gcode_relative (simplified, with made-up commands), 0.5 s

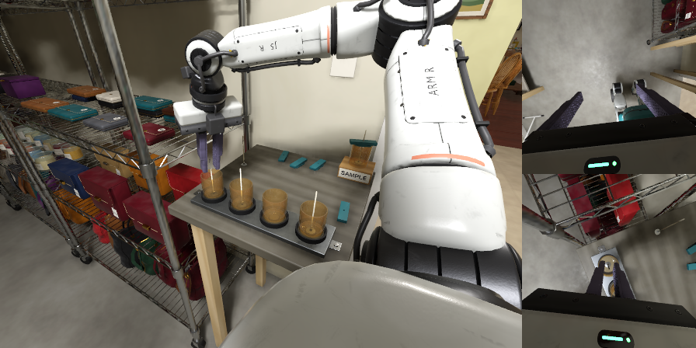R 469 -460 108, 23 -14 -96, -51 -86 0, 20. L 396 193 329, 0 0 -100, 0 -100 0, 128. Base. Head -61 31. Camera 114 -79 388, 42 -75 -52, -87 -49 0

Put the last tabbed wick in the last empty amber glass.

T1 G91 G1 X3.0 Y-17.8 Z63.2 A-0.1 B-0.1 C-1.5 S26.1
